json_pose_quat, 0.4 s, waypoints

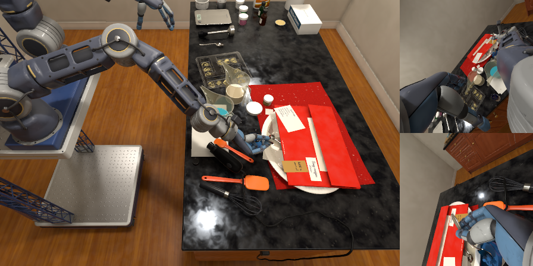R 974 -210 155, 96 26 -9, 15 -75 -65, 0, tips 13 32 104, 20 44 104, 5 41 104, -9 36 47. L 622 76 375, 0 0 -100, -100 0 0, 81, tips 13 10 103, 18 -89 104, 3 -89 105, -11 -90 102. Camera 757 -575 760, 0 55 -84, 100 -1 0
{"right": {"position": [0.974, -0.210, 0.155], "rotation": [0.317, -0.719, 0.160, -0.597], "gripper": 0.000, "thumb": [0.013, 0.032, 0.104], "index": [0.020, 0.044, 0.104], "middle": [0.005, 0.041, 0.104], "ring": [-0.009, 0.036, 0.047]}, "left": {"position": [0.622, 0.076, 0.375], "rotation": [0.000, 0.707, -0.707, -0.001], "gripper": 0.081, "thumb": [0.013, 0.010, 0.103], "index": [0.018, -0.089, 0.104], "middle": [0.003, -0.089, 0.105], "ring": [-0.011, -0.090, 0.102]}}

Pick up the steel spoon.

{"right": {"position": [0.973, -0.207, 0.157], "rotation": [0.305, -0.722, 0.147, -0.604], "thumb": [0.014, 0.041, 0.101], "index": [0.020, 0.042, 0.104], "middle": [0.005, 0.036, 0.101], "ring": [-0.009, 0.035, 0.047]}}
